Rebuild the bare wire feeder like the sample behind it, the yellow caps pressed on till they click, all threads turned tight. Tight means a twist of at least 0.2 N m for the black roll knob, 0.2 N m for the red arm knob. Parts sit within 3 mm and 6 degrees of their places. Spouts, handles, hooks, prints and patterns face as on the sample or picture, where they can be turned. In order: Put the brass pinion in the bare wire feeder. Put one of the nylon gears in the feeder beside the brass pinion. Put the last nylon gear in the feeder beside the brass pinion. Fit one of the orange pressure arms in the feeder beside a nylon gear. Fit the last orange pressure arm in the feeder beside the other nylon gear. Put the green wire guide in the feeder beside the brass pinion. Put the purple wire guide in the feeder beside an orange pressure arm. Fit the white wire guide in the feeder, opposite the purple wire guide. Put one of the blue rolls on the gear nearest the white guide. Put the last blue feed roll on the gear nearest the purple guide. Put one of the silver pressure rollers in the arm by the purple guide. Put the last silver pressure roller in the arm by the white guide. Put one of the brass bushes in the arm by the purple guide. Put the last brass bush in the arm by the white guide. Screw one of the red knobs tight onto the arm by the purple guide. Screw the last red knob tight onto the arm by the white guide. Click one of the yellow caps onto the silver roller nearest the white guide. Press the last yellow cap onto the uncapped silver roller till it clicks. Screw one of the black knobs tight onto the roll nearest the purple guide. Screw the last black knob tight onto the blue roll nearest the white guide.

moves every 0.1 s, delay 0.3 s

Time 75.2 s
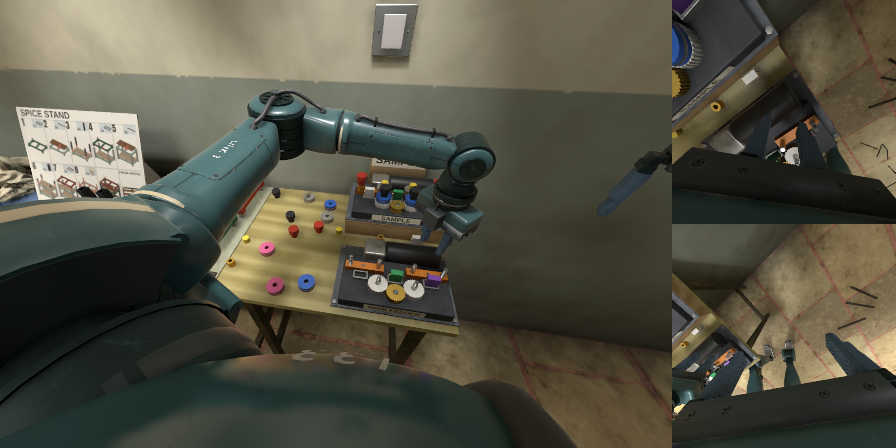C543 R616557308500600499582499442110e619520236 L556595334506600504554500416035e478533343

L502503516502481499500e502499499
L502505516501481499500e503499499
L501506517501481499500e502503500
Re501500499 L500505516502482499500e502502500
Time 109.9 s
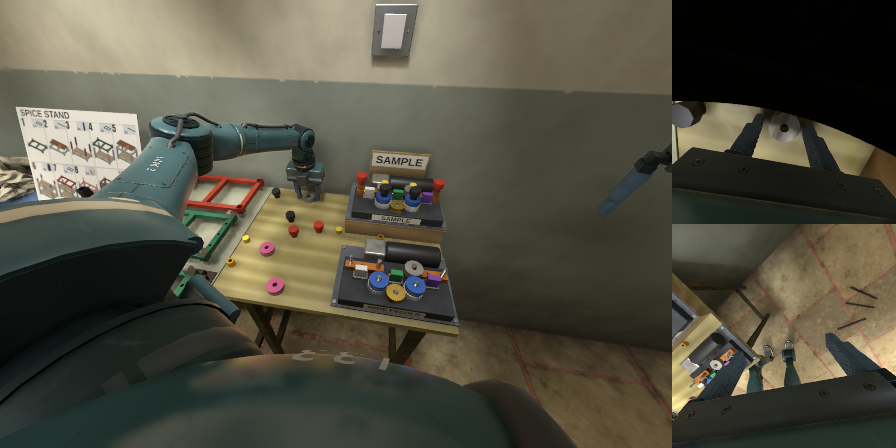C543 R616557308500600499582499442110e619520236 L479617406502600508599500483055e436542342

hold
hold
hold
hold
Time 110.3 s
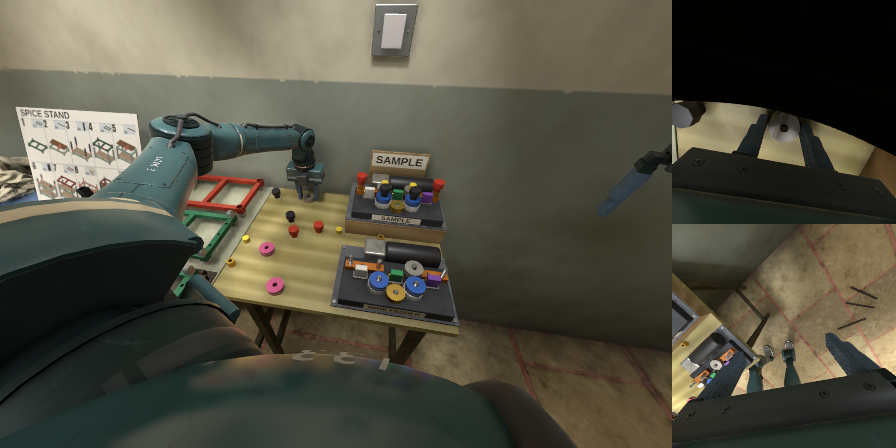C543 R616557308500600499582499442110e619520236 L479617406502600508599499483041e436542342

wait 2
L500491499500500500507
L501482498
L505471492
L510467484
L516465475e487482495
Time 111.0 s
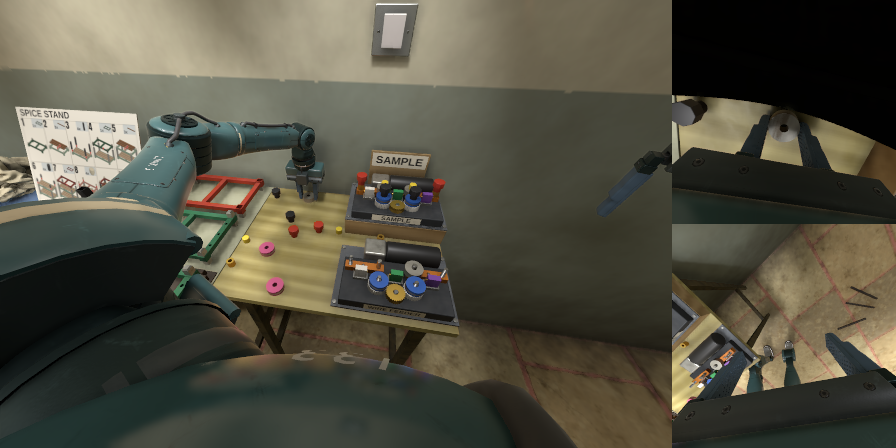C543 R616557308500600499582499442110e619520235 L479615406502600508599500483040e436542342

L520468467e488482495
L523472462
L525476459
L526481458
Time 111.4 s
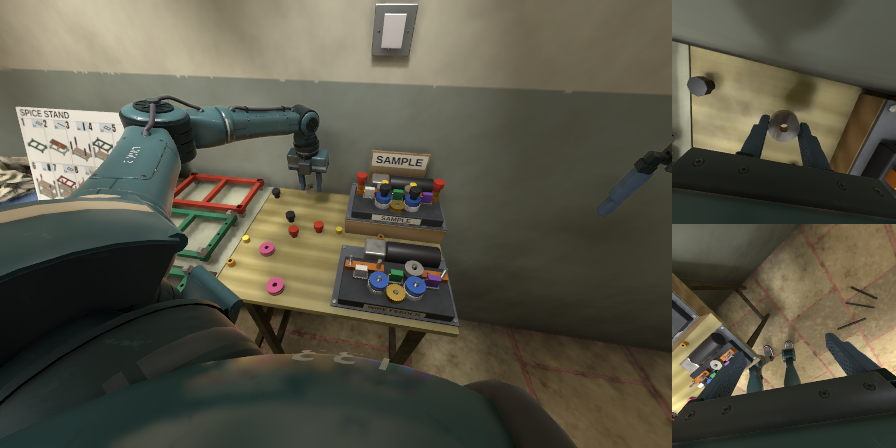C543 R616557308500600499582499442110e619520236 L483601398502600508599500483040e431536341

L527484456
L527486455
L527488456499500500500e507492502
L527491456e511490503
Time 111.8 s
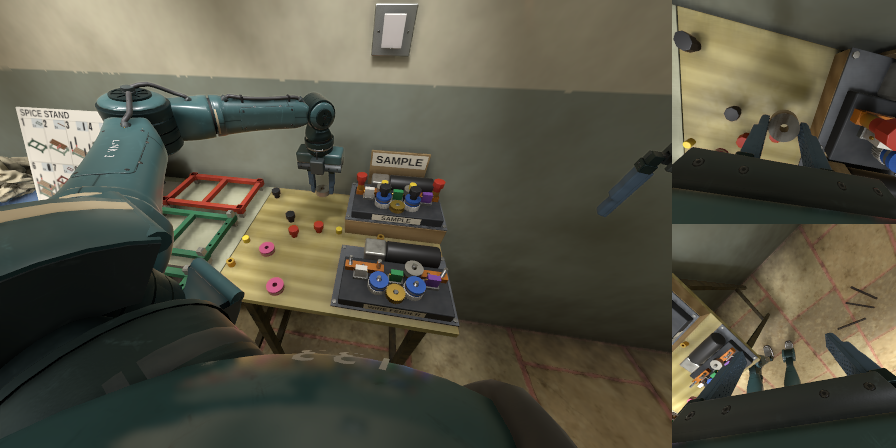C543 R616557308500600499582499442110e619520236 L494592381502600509599500483040e428531339

L528493455
L528494454
L527496455
L527499455
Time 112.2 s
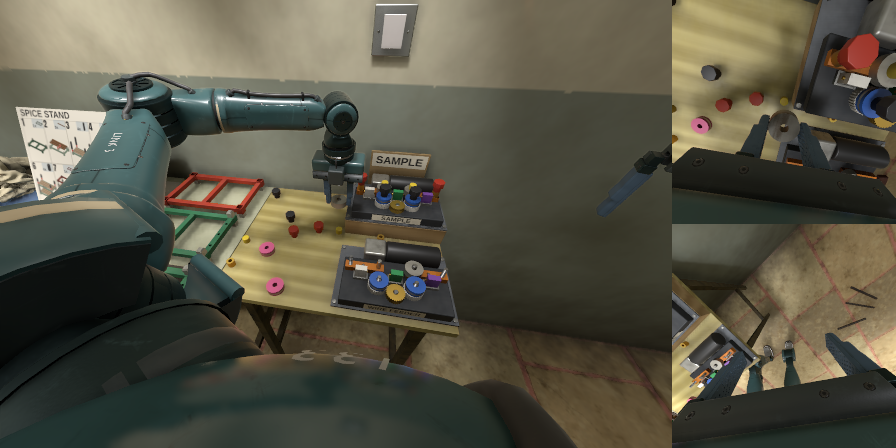C543 R616557308500600499582499442110e619520236 L505588362502600508599500483040e430528340

L527502456
L526506458e531495505
L524509462e531496504
L518513471e526501503
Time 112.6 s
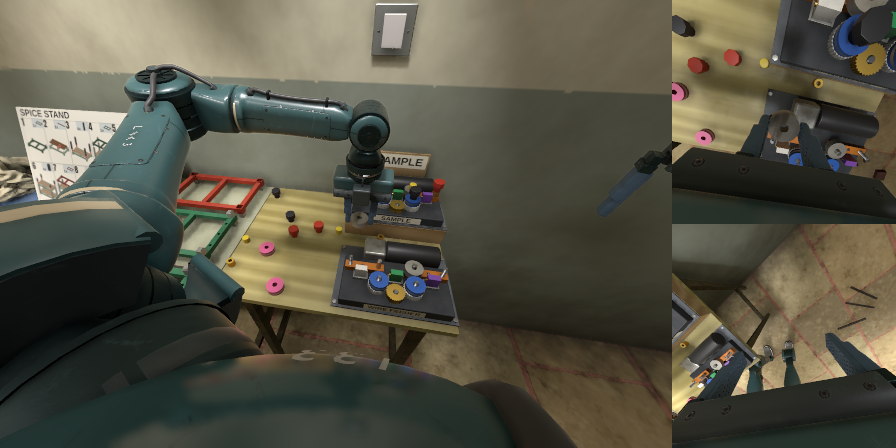C543 R616557308500600499582499442110e619520236 L516587343502600508599500483040e439526342

L512516480e519504502
L505516490
L502513496
L500509500
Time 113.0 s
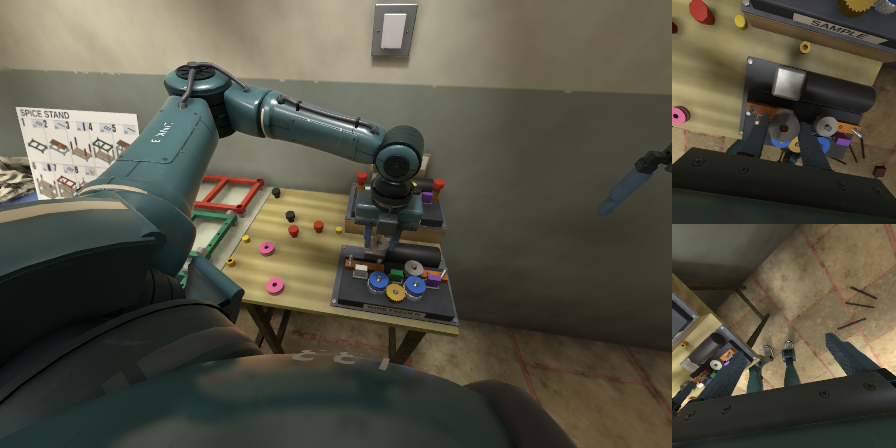C543 R616557308500600499582499442110e619520236 L525591329502600508599500483040e452525344

L500505501
hold
L499501500
L499500500
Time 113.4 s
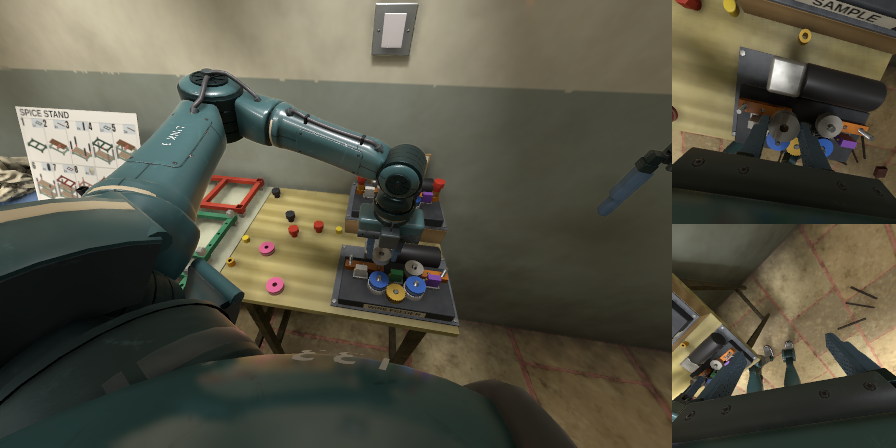C543 R616557308500600499582499442110e619520236 L526596327502600507599499483040e455527345

hold
hold
L500503500
L500507500
L500510500
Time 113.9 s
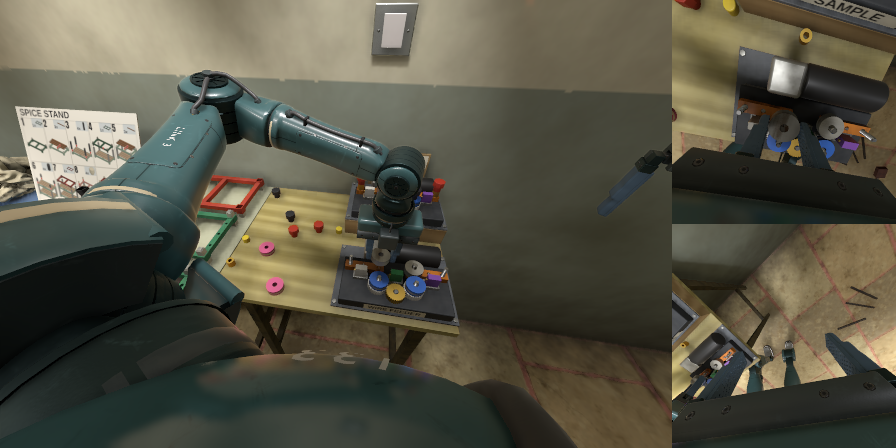C543 R616557308500600499582499442110e619520236 L526597327502600507599499483040e454528345

L500509500
L500511500
L501512500
L501510500
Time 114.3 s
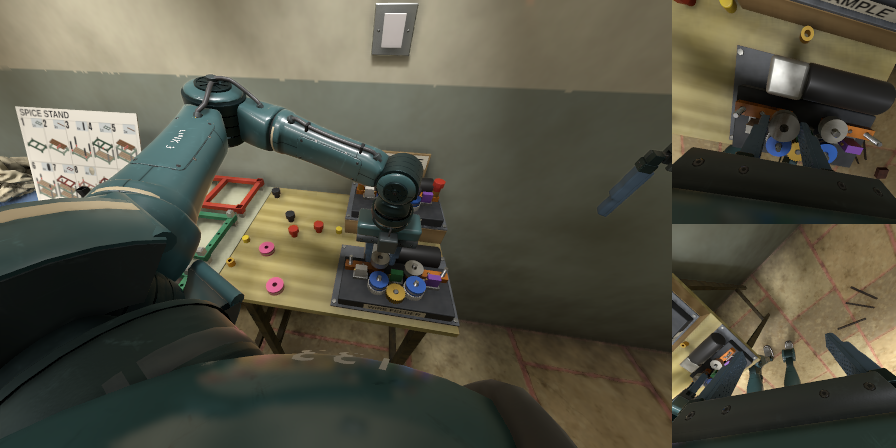C543 R616557308500600499582499442110e619520236 L526600327502600507599499483040e455529345

L500507500
hold
hold
hold
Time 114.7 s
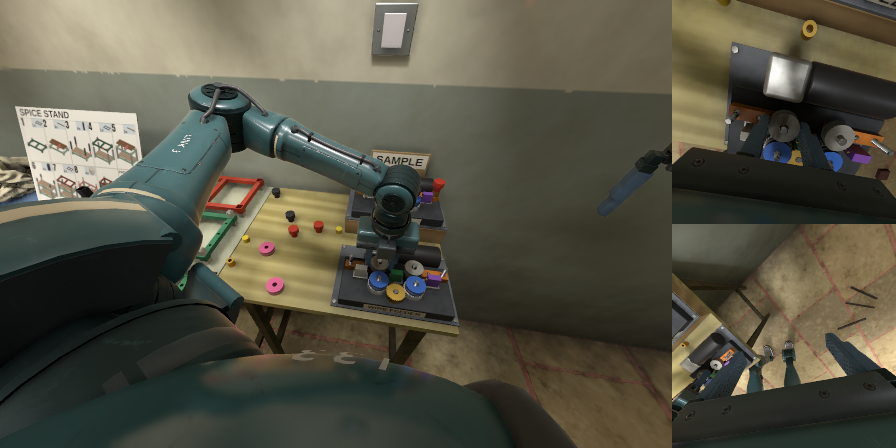C543 R616557308500600499582499442110e619520236 L526605327502600507599499483040e456532345

L500501500500500500510
L500499500500500500505
L499490500
L497481501500502500500
L485476503500507500500
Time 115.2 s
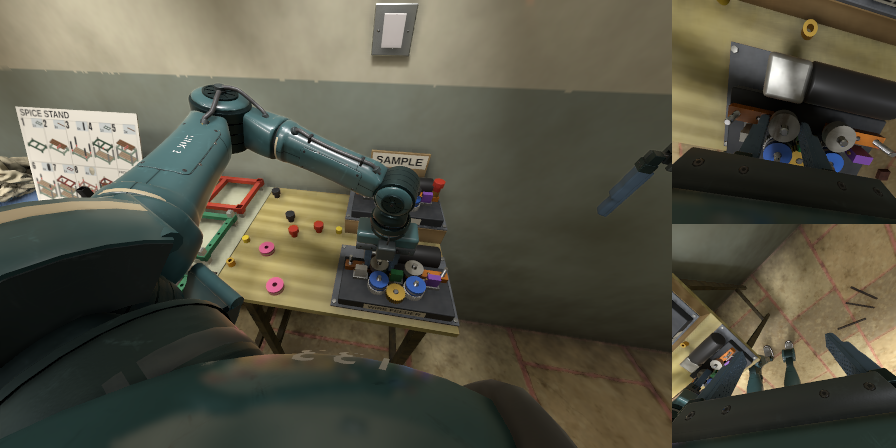C543 R616557308500600499582499442110e619520236 L526605327502600508599499483046e456532345

L471475504499512500500
L458480505499516500500e451492491
L452487505499518501496
L450492505499519501500
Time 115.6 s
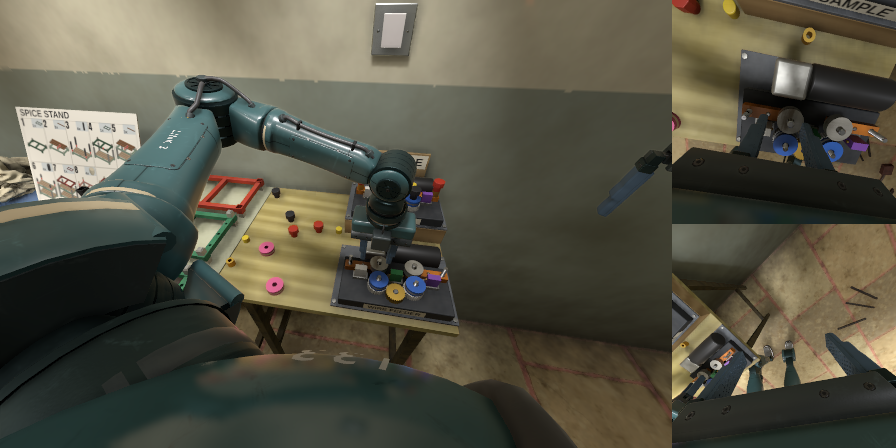C543 R616557308500600499582499442110e619520236 L522597328502600507597499477045e451529345

L452495506499520501500
L453497506499520501500
L455498505499520501497
L455500505499520501500
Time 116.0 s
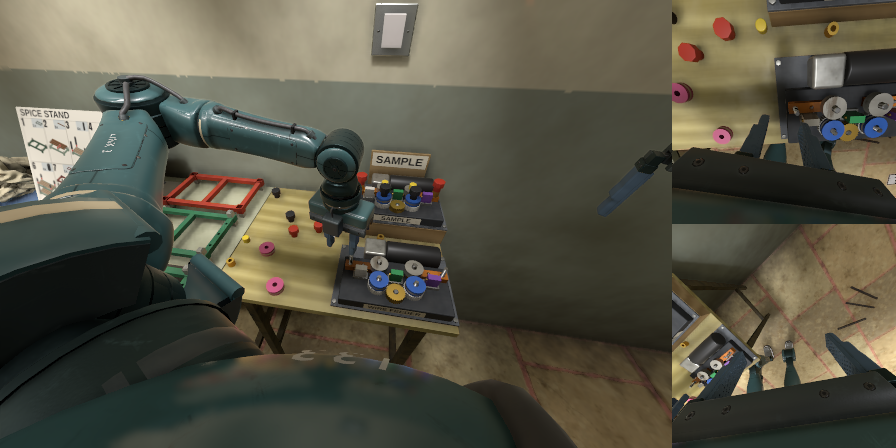C543 R616557308500600499582499442110e619520236 L502592330504600506588499452041e429529339

L455501505499520502497
L456503505500519502500
L456504505500520501500
L455505505499520501500
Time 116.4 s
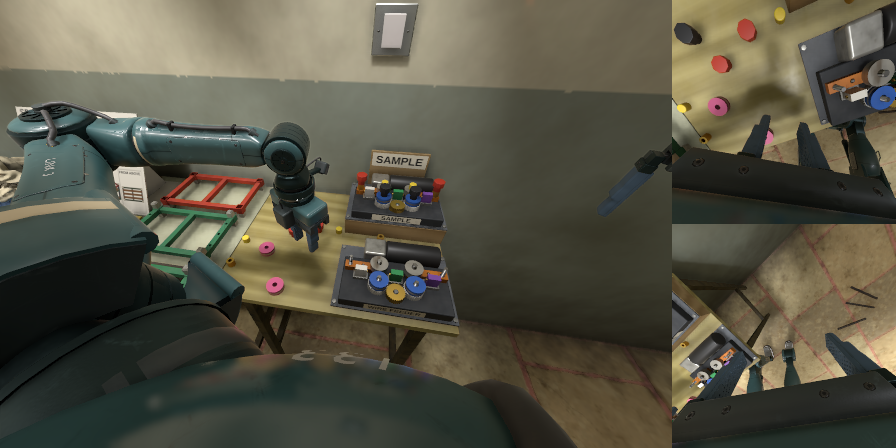C543 R616557308500600499582499442110e619520236 L483591333504600504570500429035e408534327

L454506506499520502500
L453508506500520502500e477517457
L452511505500520501500
L451515505500519501500
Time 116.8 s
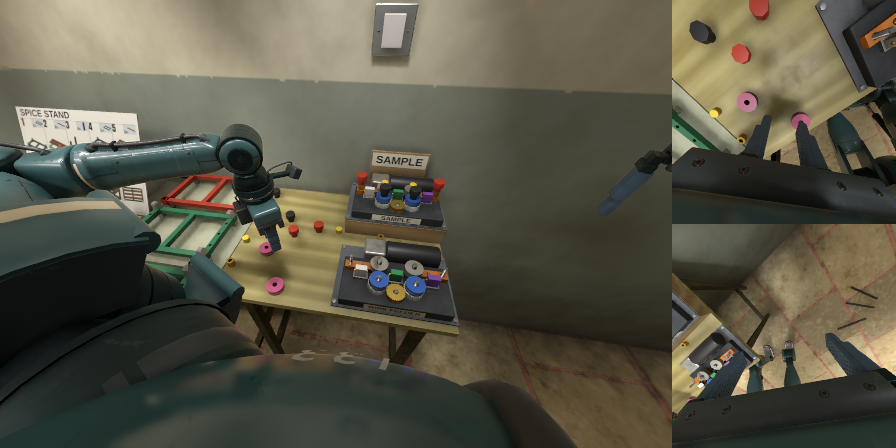C543 R616557308500600499582499442110e619520236 L464593335503600502548500412035e393540311

L453519505500518502500
L463522504500514502500e492506471
L475523503500510501500
L486520502
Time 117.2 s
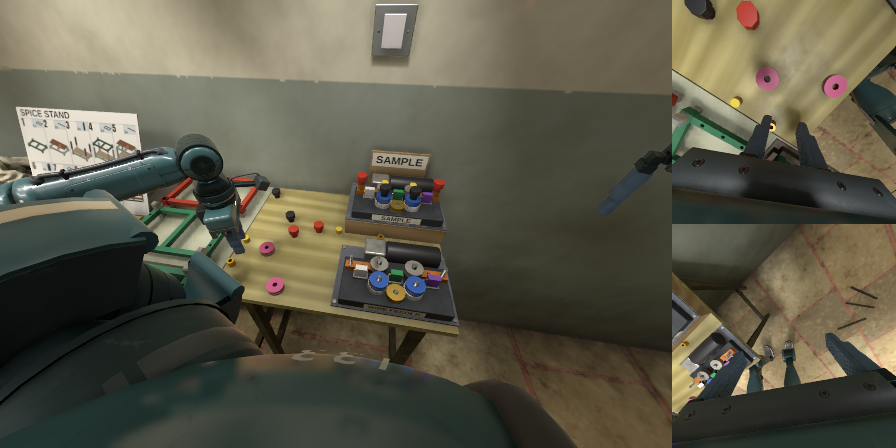C543 R616557308500600499582499442110e619520236 L444599337501600501522501402035e384547292

L494516500
L499510500
L501507500
hold
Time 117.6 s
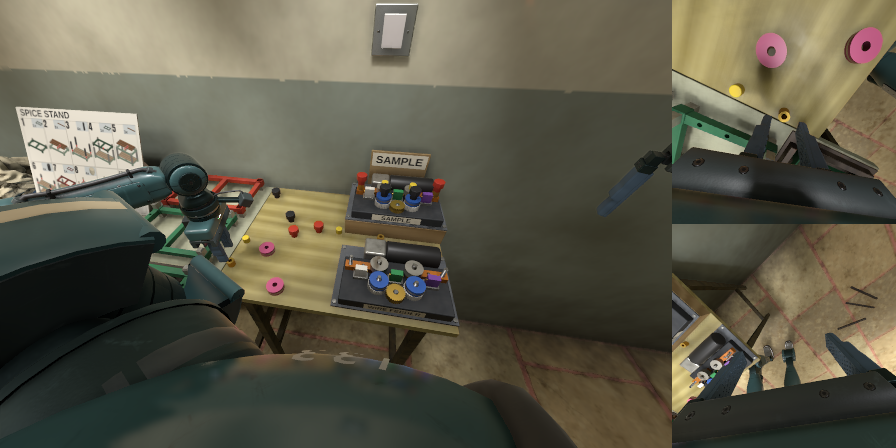C543 R616557308500600499582499442110e619520236 L434607338501600501510501400035e382548283

L500501500
hold
hold
L500506500
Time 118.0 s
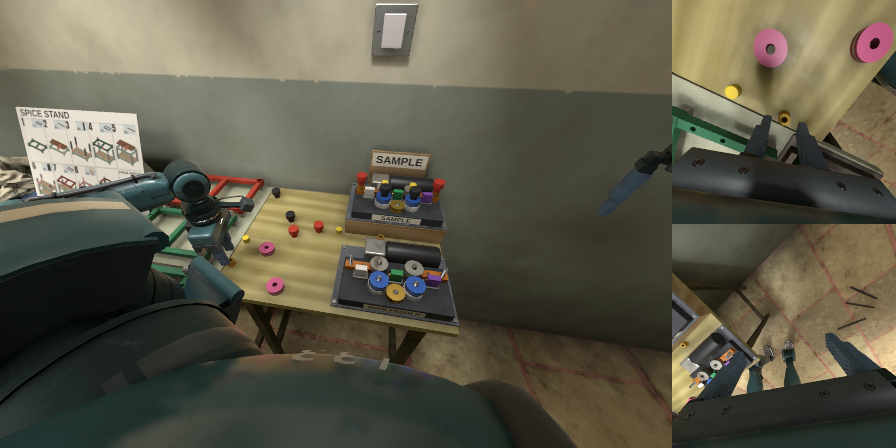C543 R616557308500600499582499442110e619520236 L434610338500600501510501401035e382548283

L500512499
L500515499
L500513500e501502502
L500511500
L500507500
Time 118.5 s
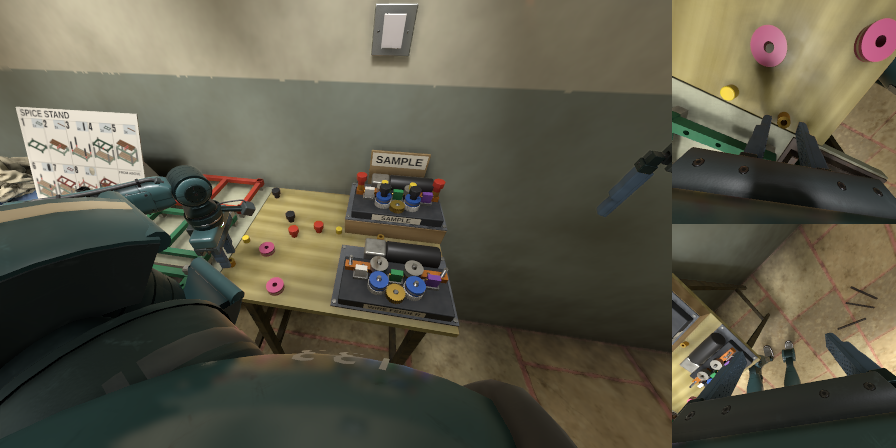C543 R616557308500600499582499442110e619520236 L434613338501600501510501401035e382547284

L500503500
hold
hold
L500500500500501500480
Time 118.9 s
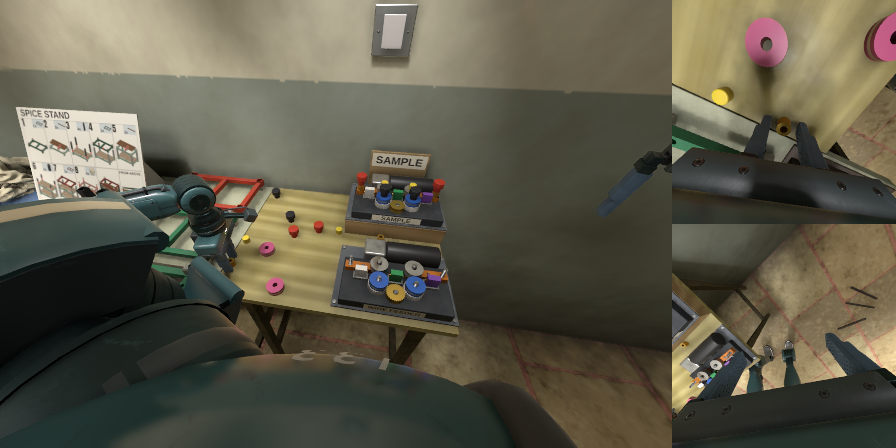C543 R616557308500600499582499442110e619520236 L434617338501600501510501401035e382548284

hold
L500500500500500500500
hold
hold
hold
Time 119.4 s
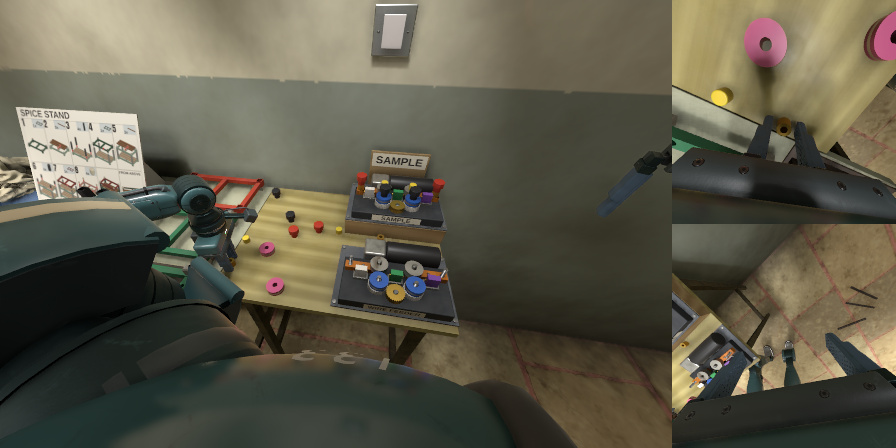C543 R616557308500600499582499442110e619520236 L434617338500600501509501400026e382548284

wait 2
L501491500
L503481500
L510473498
L520468497e502501510
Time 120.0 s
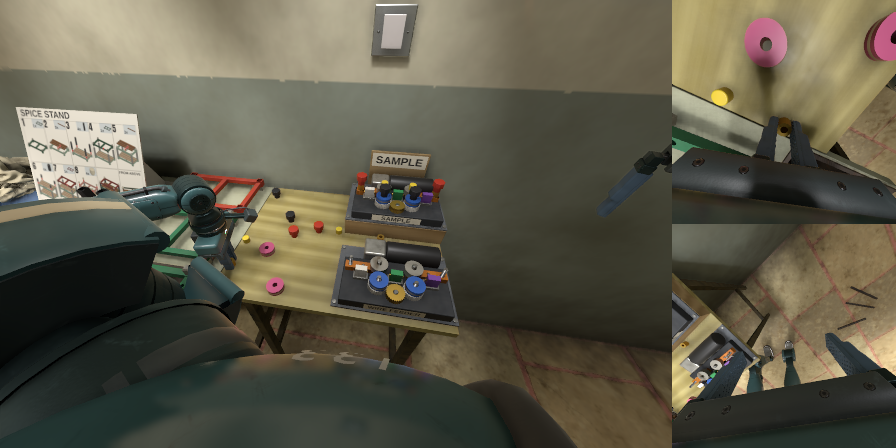C543 R616557308500600499582499442110e619520236 L434617338500600501510501400018e382548284

L531467496e506501522
L540468496
L546473495
L548478494
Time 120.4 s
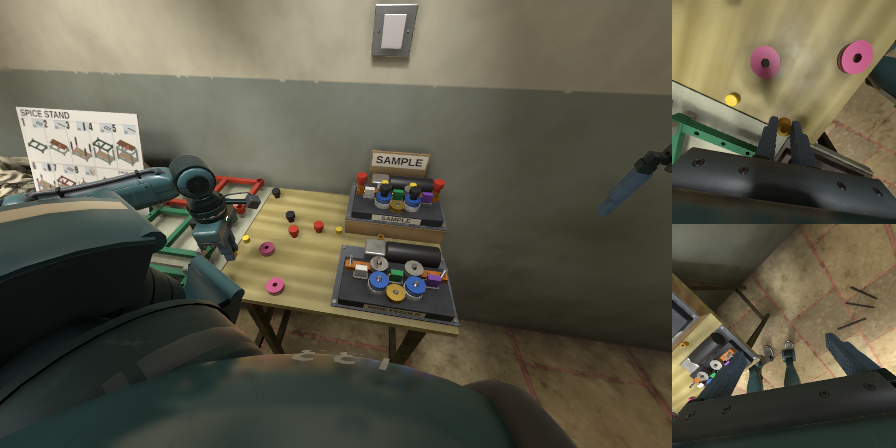C543 R616557308500600499582499442110e619520236 L440605337500600502510502400018e383547286

L550481493
L550483493
L551485494
L552488494
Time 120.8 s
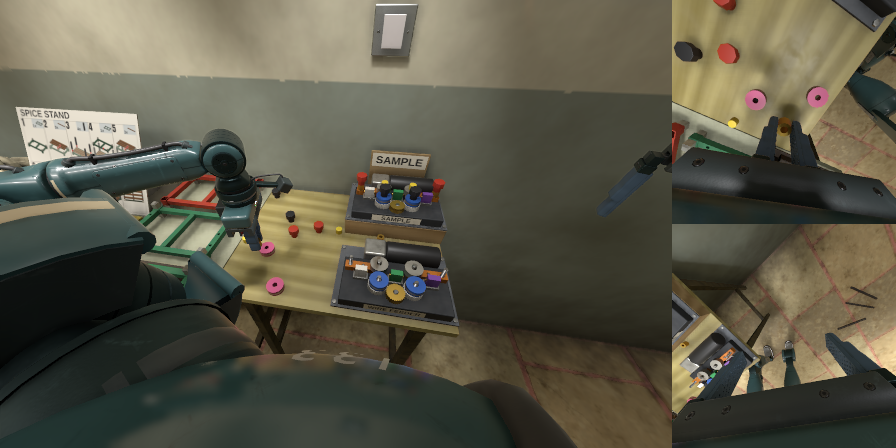C543 R616557308501600499582499442110e619520236 L459594335500600501510501400018e388544303

L552490493e545476541
L552491493e550476537
L553491494
L553493493
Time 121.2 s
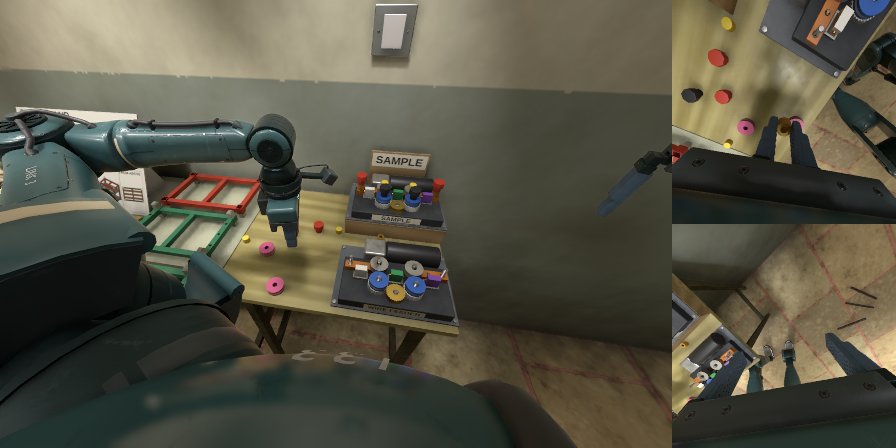C543 R616557308501600499582499442110e619520236 L481588332500600501509501400018e403535323

L552495493
L553496493
L553497493e557488512
L554498493e556491508
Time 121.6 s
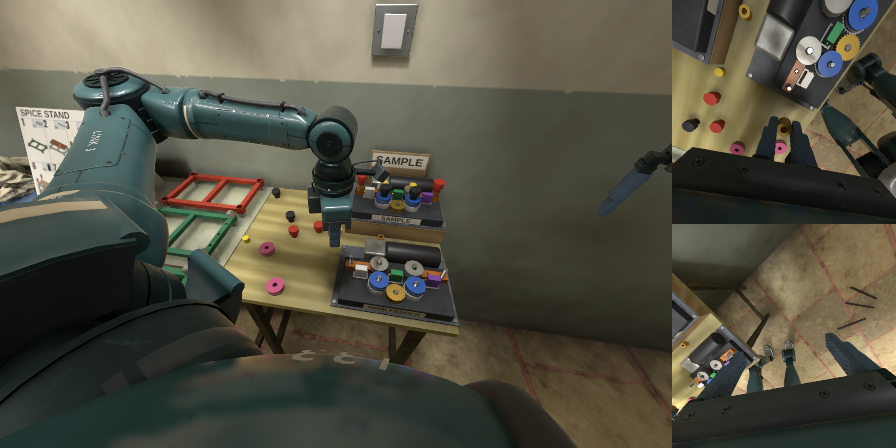C543 R616557308501600499582499442110e619520236 L503585329500600501510501400018e426526338

L553500494e555493503
L553502494
L553504494
L552506493
